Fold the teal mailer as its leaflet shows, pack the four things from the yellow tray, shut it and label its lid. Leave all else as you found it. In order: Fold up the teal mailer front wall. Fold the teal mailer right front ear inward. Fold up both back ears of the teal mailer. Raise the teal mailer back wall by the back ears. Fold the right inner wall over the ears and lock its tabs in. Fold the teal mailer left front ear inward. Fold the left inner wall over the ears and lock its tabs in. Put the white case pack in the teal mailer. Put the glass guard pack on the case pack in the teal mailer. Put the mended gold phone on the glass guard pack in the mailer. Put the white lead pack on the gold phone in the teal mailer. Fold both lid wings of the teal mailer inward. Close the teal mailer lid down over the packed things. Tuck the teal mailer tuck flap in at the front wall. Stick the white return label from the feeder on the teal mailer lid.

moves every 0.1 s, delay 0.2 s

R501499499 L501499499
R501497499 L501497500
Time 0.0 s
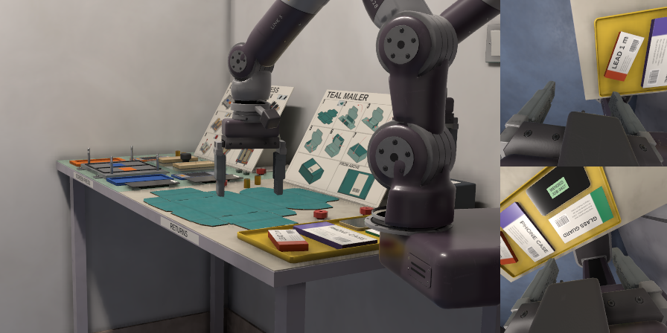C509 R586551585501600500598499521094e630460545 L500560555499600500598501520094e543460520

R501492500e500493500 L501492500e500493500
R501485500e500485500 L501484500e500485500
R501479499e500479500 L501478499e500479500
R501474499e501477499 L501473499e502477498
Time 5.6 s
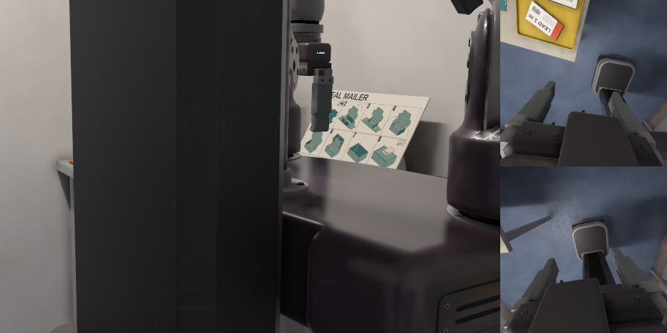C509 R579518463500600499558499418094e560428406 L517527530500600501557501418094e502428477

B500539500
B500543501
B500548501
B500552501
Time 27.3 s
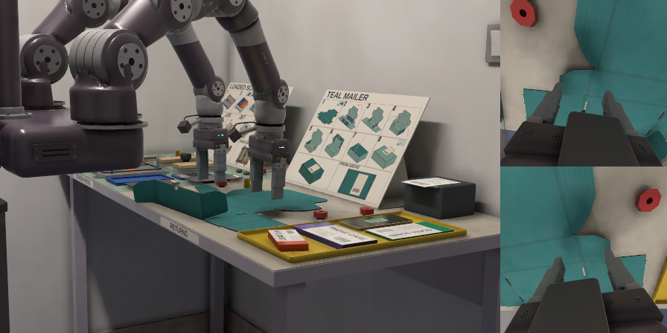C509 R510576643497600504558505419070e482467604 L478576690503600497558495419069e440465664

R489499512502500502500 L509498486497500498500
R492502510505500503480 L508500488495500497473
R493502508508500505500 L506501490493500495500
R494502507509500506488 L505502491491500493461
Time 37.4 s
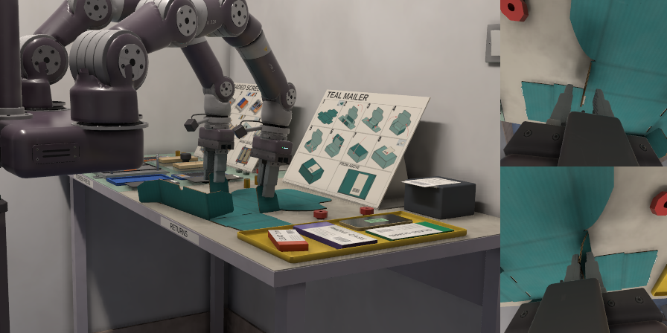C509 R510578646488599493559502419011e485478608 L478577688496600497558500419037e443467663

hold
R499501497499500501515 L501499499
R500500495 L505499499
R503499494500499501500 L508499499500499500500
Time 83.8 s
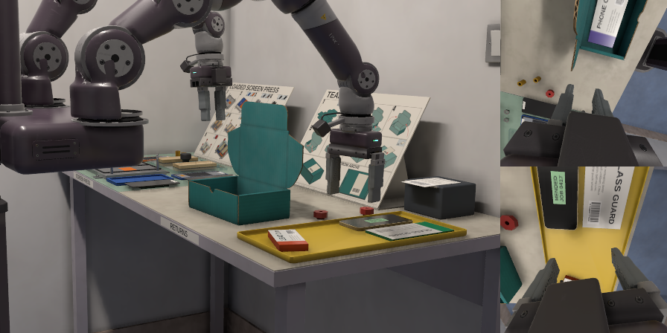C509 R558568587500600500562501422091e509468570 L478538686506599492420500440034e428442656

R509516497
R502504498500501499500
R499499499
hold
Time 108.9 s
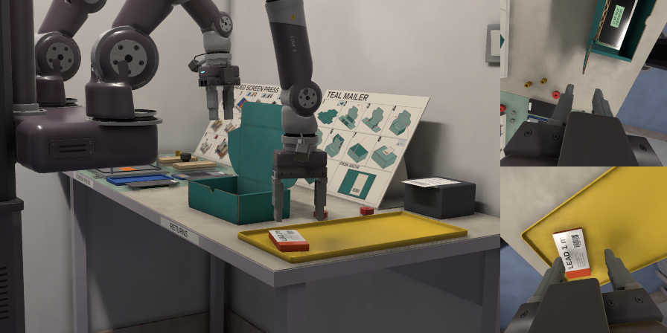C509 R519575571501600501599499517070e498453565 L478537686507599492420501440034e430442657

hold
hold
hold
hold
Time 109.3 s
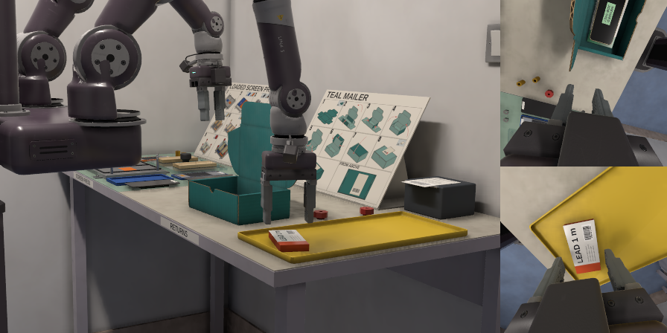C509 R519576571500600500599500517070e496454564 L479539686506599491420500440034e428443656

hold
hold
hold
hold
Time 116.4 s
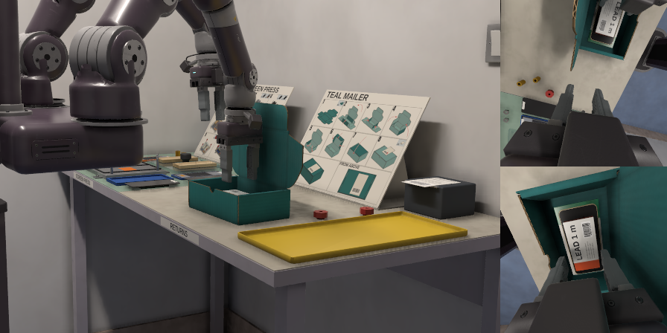C509 R496564637500600501583499556052e472452597 L477538686506599491420500440034e428442656

R524465460502500502500
R527463464501500502495
R531462469501500502500
R536465473501500501494
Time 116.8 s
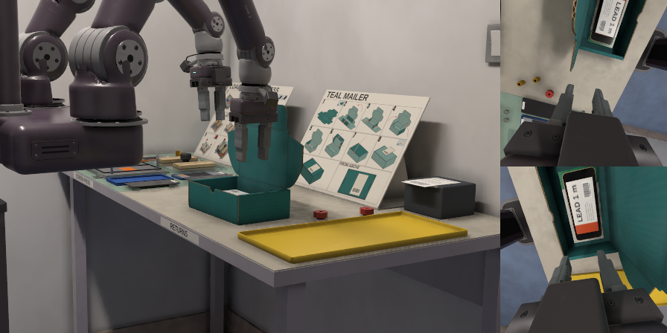C509 R505550621497600506583499556041e474441582 L478538686506599491420500440034e428442656

R544474483502500501500
R548485493502500501500
R533494499501500501500
hold
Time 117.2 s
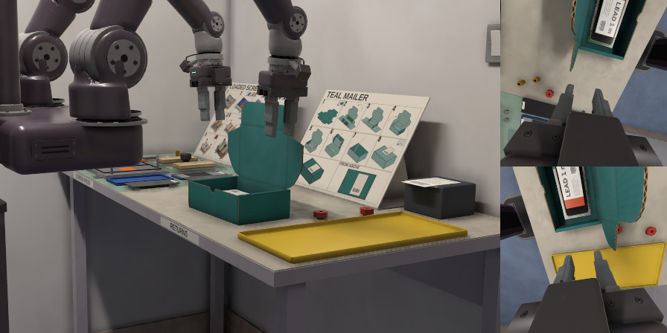C509 R521538612495600509583499556035e481440575 L478538685507599492420500440034e428442656

hold
hold
hold
hold
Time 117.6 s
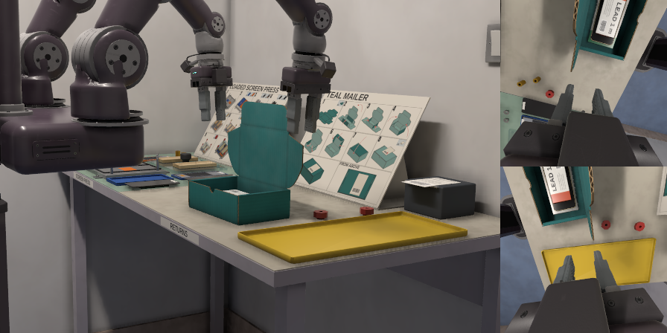C509 R527537612494599509583500556035e482441575 L478538686506599492420500440034e428442656

R500500500500500499500 L512501496501502499500
R500500503501500499500 L523503493502503498500
R500504519501500499500 L529503491502504497500
R501509535501500499500 L527505491501504498500
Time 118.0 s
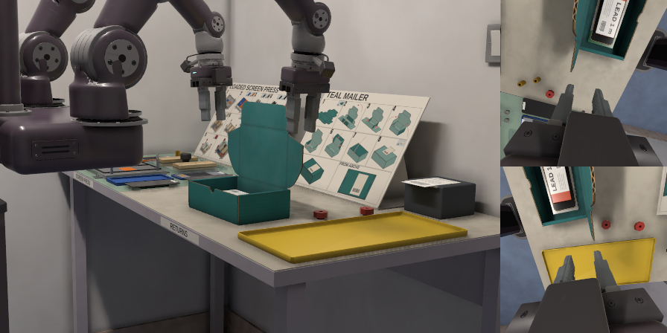C509 R527537612495599509583499556035e482442576 L481539685507599492419501441034e431444655

R499518529500500500500 L517514494500502500500
R498525513499500502479 L506523496498501502480
R497522503499501502500 L500522497498500502500
R498514500499501501472 L499514497499500501480
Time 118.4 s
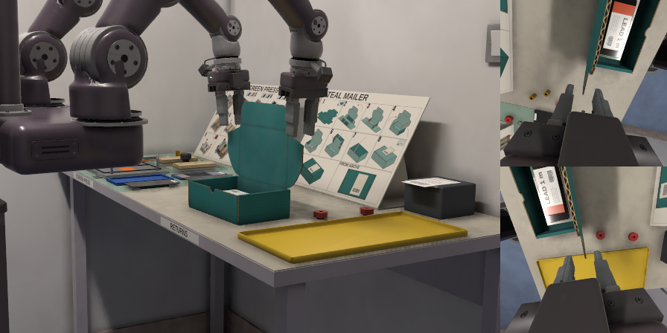C509 R527543623495599509583499556035e485448583 L490543682507599493417502444034e437449656

R498506499 L499506498500500501500
R498504499500502500500 L499503498500498501500
R495504498500513501500 L497503496500486501500
R492504496500527501500 L494503493500472501500
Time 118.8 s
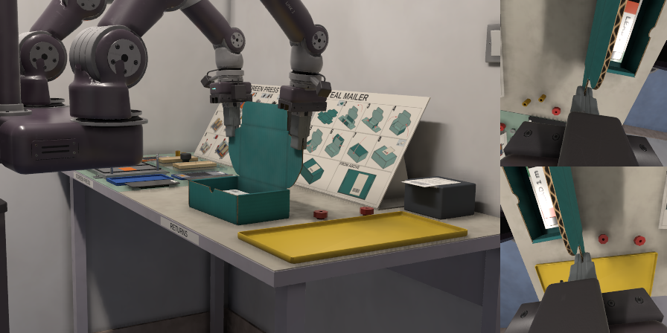C509 R527548623494599508584501555002e487450584 L490548681505599491417499445002e439452657

R486504496500540500500 L491503489501459501500
R483504496500548500500 L491503485501451501500
R481504499500552501500 L492504483500448501500
R482504502500554501500 L495503482500447501500
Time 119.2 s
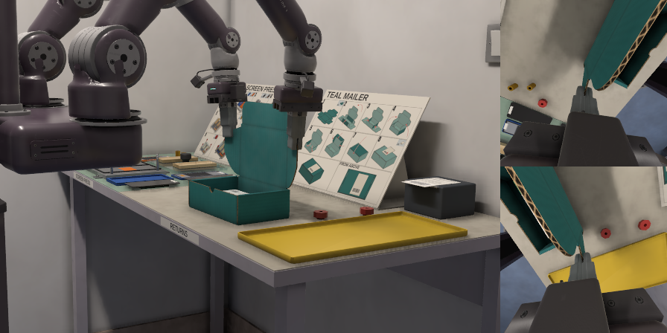C509 R523548622499599510599500515002e482446583 L487548679509599495448500414002e435447653

R483504505499554501500 L498503482500446501500
R485504507500552502500 L501503483499447501500
R487504509500551502500 L504503484499449501500
R489504510500548502500 L506503487499452501500
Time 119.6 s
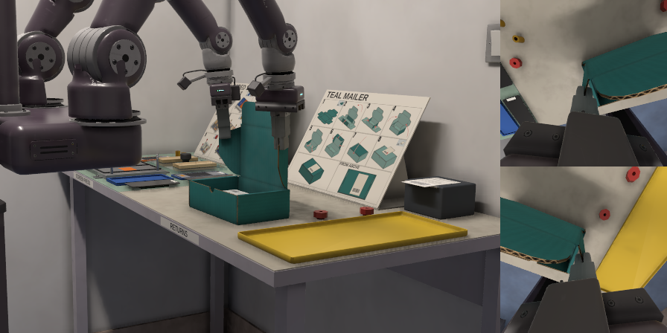C509 R516548624508599508581499442002e476443584 L486548671511599504523501403002e434444647

R492504510500543502500 L507503490499458501500
R495504508500534502500 L506503493499466501500
R497504504500520502500 L503503496499479501500
R498504500500508502500
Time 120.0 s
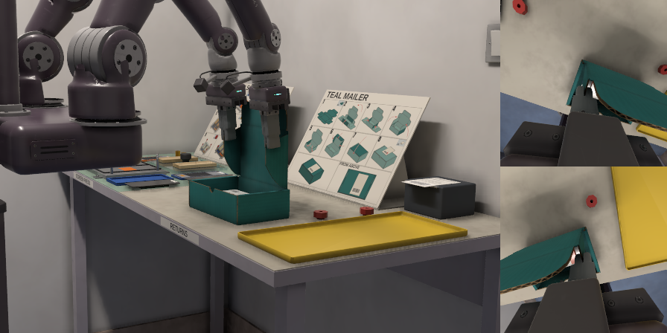C509 R513548628511599503530499405002e473444588 L489548666507599509576500435002e437445643

hold
hold
R500504494500488501518 L495503503499511501518
R501500490500477501520 L492500505499523501520
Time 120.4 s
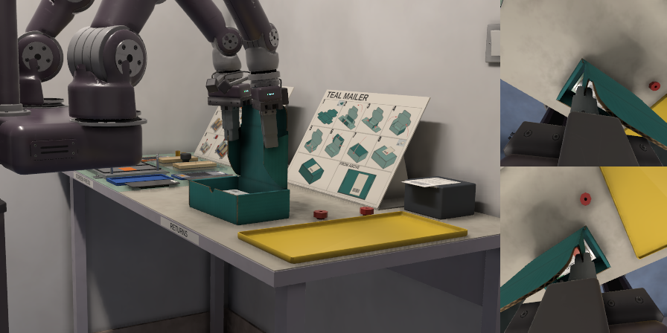C509 R512548629512599502519500402002e473445589 L490548666506599509583500444002e438445643

R501481491500478501500 L491484504499522501500
R499465492500488502507 L492466504499512500506
R511469485502503507500 L491469517493497500500
R526484478504516513512 L491484531486484500513
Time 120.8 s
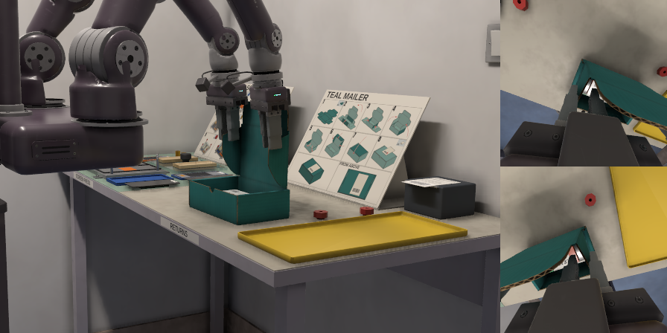C509 R513544627509599505543500410029e472440583 L488544667508599507567500425028e433441643

R531497484507522515500 L497497533484478498500
R523501494508523513516 L503501524486477496516
R515501498509524512500 L504501514487476495500
R510502499510525511511 L504501509486475494511
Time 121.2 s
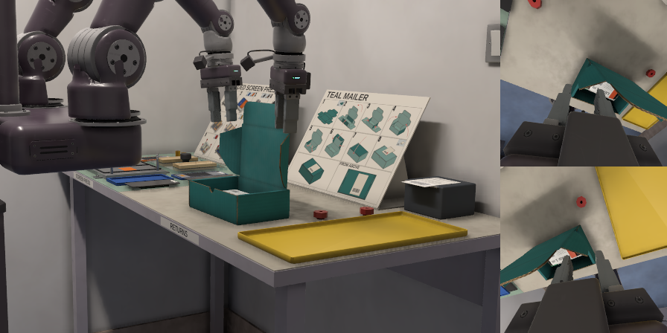C509 R522538620494599512522513403054e482443578 L486538678510599491581486443055e431443654

R509509501509523510500 L505509507487477495500
R507517504506519510500 L507518504489482498500
R497522515502511507500 L512522491492490501500
R485521523499504504494 L515521477495496503494
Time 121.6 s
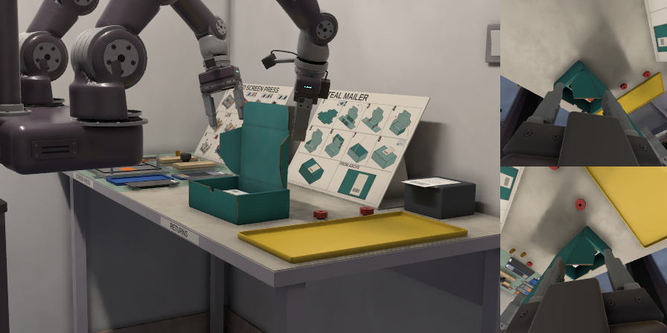C509 R527541621485595528486526404068e489447576 L488541682523595477593472476068e431448661

R473517517 L505517469498499503500
R468512506500500500491 L493512469499500503496
R474505501500500500500 L492505476
R485501504 L498501484
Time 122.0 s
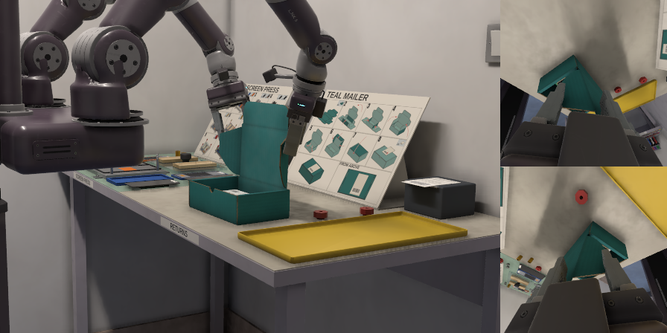C509 R520550628481594528478524406057e487450581 L492550674520594472595475484058e436451658

R492501506 L502500490
R493503506500500500496 L502502491500500501496
R489507500 L496507490500501501500
R485512494 L489512489
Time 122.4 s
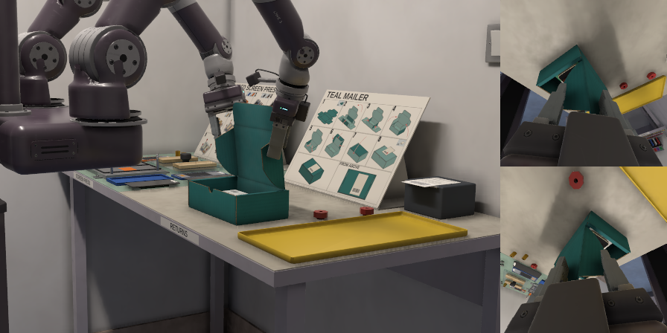C509 R515550629481594529478525406054e486449582 L491550668520594472596475484054e436450656

R484517491 L485517489501500501500
R486517489 L485516491
R487517490 L485516492
R489517491499500500503 L488516493
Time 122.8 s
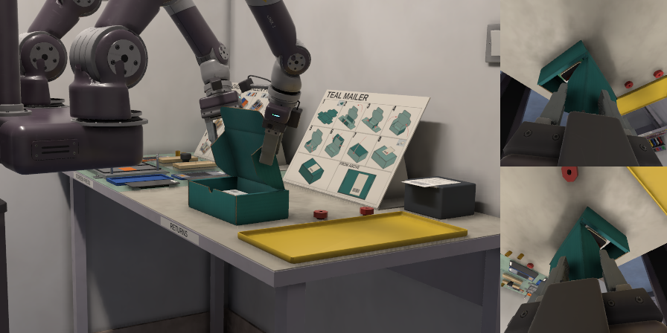C509 R509555627481594529478525406054e484449582 L487556664519594471596475484055e436451656

R490518493 L489517493
R492516494 L490517494501500501515
R495510496500500500497 L490513497507500505500
R497500496500500500511 L490507500513500509511
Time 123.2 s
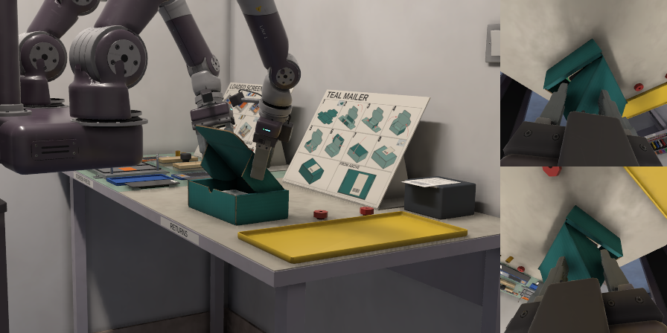C509 R505563624481594528478524406057e485452583 L482562661519594472596476484056e437453656

R497478491 L490505500517500511500
R495458485500498499505 L490508499518500512500
R491458485498488496500 L491510498517501512500
R486470487496476493505 L493510498516501511500
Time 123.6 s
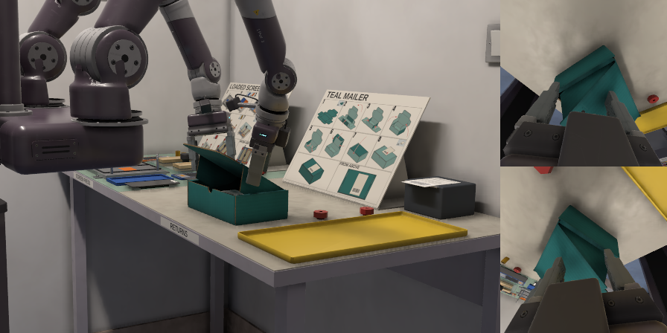C509 R504559621481594529478525406074e482446579 L479566661508599489598490481080e440452649

R482480489494467490500 L497507500510500507500
R479484488493464489506 L499503501504500503503
R477484489493462488500
R477484489493461488505
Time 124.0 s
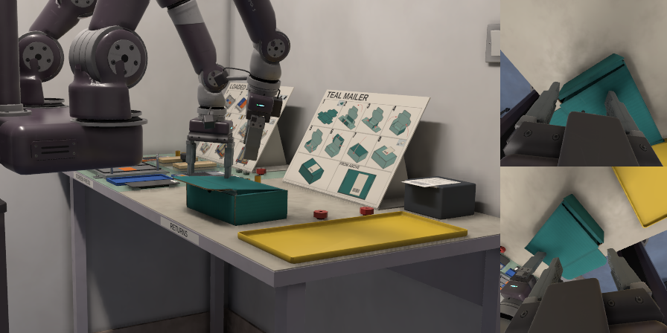C509 R498547615484597518515520403085e472438576 L477569660495600507598506481079e444454644

R477484488493461488500
R479486488494465489500e475485494 Le500501500
R486491492496477493500
hold
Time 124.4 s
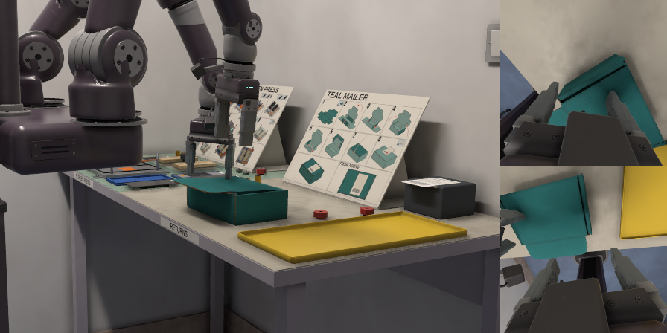C509 R489541610496600503565504424090e461431573 L477569661495600507598506480083e444454644

hold
hold
R498521500
R497543499
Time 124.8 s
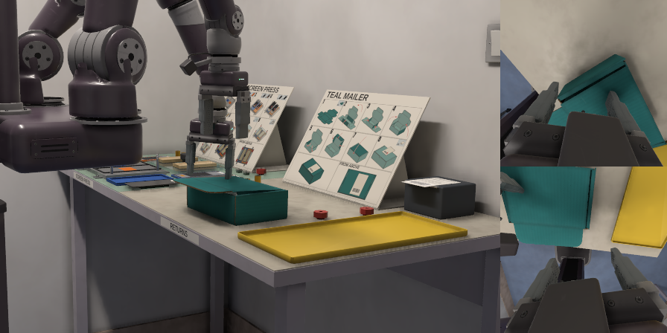C509 R487540609500600500575500434090e459431573 L477569661495600507598506480083e444454644

R498554498
R498550498 L501497501501500500503
R497542498 L509483504501500500503
R497532498 L518469506500502499500
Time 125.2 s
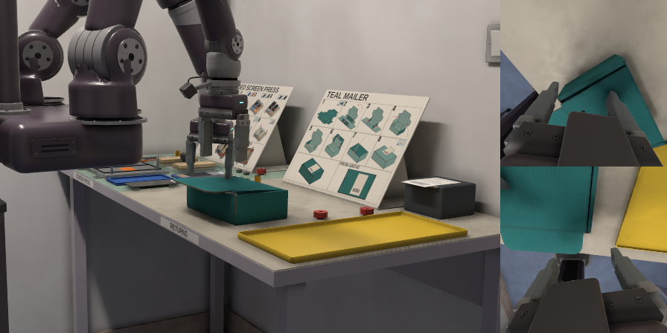C509 R487557609500600499575500434090e467441584 L477569661495600507598506480083e444454644

R498518499 L524471501497512494500
L526483492494524489500
L528492487493531485500
L530495485492533484504
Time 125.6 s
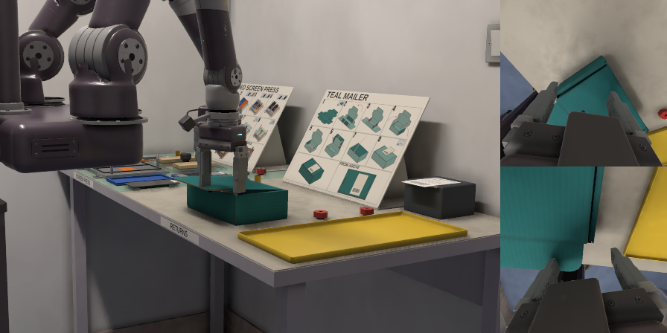C509 R486568609500600500575500434090e470446589 L485560662501600505595500469086e441449644

L530497484492533484500
L530497483491533483500
L530496483491533483500
L530496483491533483504
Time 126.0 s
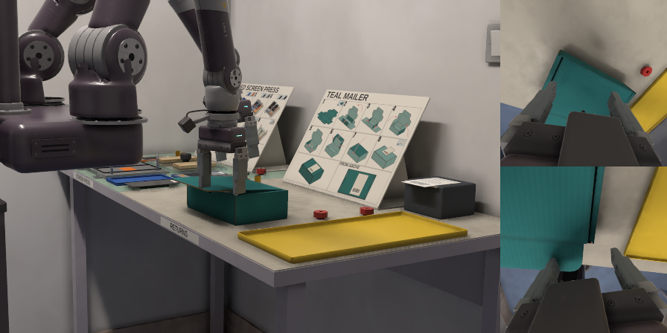C509 R486568609500600500575500434090e470446589 L497558655521597488568477431090e442451646

L530496483491533483500
L528498483492532484500
L520510480493525487500
L510522478495518490500
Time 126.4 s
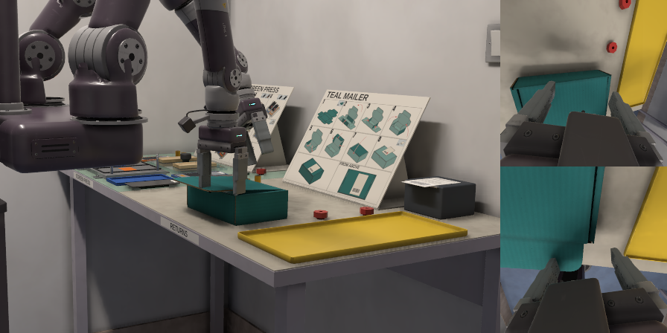C509 R486568609500600500575500434090e470446589 L510557649531588464522456413094e446460650

L499528480
R499501499 L492528485499503498500
R499506499e501502500 L491530491e508516501
R498512498 L495528496
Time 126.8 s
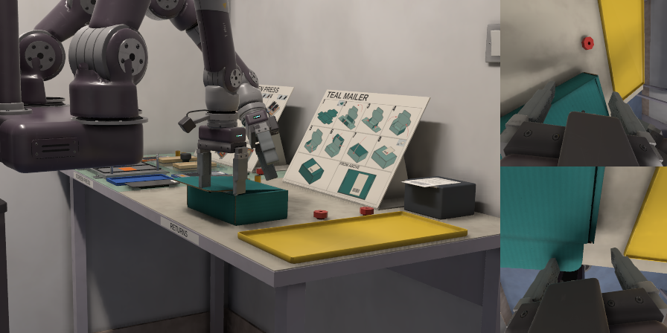C509 R486568609500600500575500434090e470446589 L513566641531582452498451413094e450470650

R497517498 L498517499
R496519497
R494520496
R494522495
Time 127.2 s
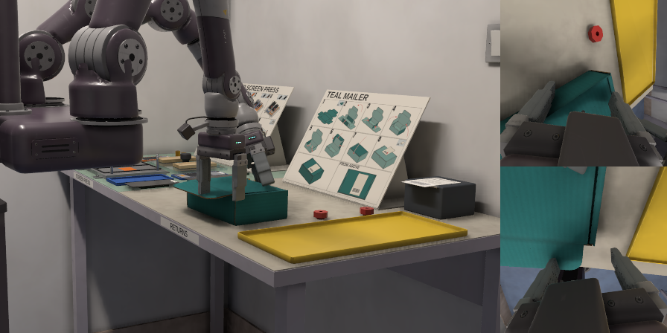C509 R485573608500600501575501434089e472451591 L512575639531582452497451413094e452474651

R497520497
R499515498
R503506502 L499498499
R507498504500501499500 L498495499
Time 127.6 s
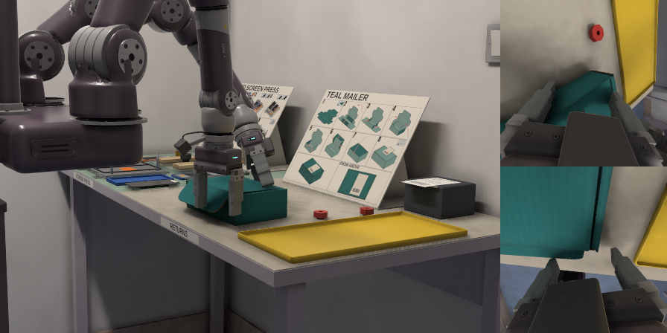C509 R483581607499600500575501434090e474457594 L512575640531582452497450413094e452475651

R511489507 L498491499
R512483509 L497489498
R511478509 L497487497
R508476507 L498485497
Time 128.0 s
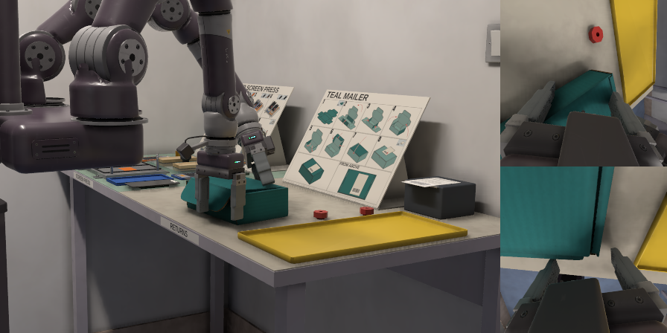C509 R486580609499600499575500434090e474455593 L512573640532582452497451413094e452473651

R506477505 L498488498
R506481504 L499492499
R507488505
R508494506
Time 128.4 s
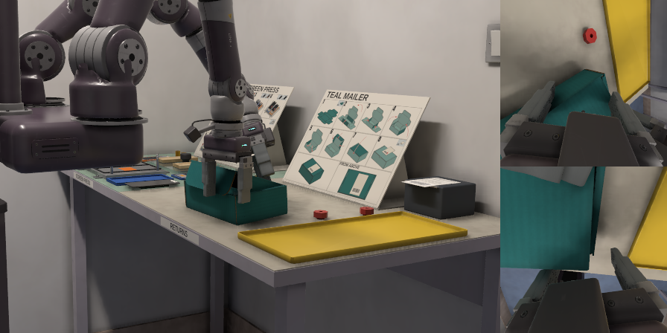C509 R489571611500600500575500434090e472449590 L512569640532582452497451413094e451469650

R509497507
R508498506
R505498504
hold
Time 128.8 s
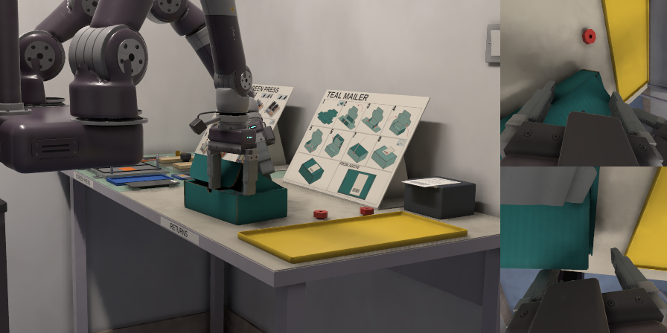C509 R492569613499600499575500434090e473449590 L512568640532582452497451413094e451469650

R501498501
hold
hold
L498503499
